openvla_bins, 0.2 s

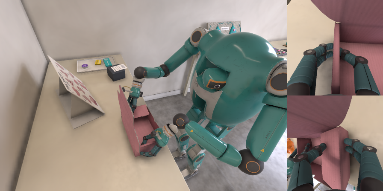R -80 96 841, -26 97 3, -33 -12 94, 47, tips 0 -31 145, 12 30 146, -12 35 146. L -2 269 712, -73 65 22, -36 -63 68, 5, tips 0 11 144, 12 -11 146, -12 -12 145. Base. Camera 699, 4 -75 -66

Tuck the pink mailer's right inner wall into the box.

128 128 128 128 128 128 60 128 128 128 128 128 128 128 127 128 128 128 128 128 128 128 0 128 128 128 128 128 128 128 128 128 128 128 128
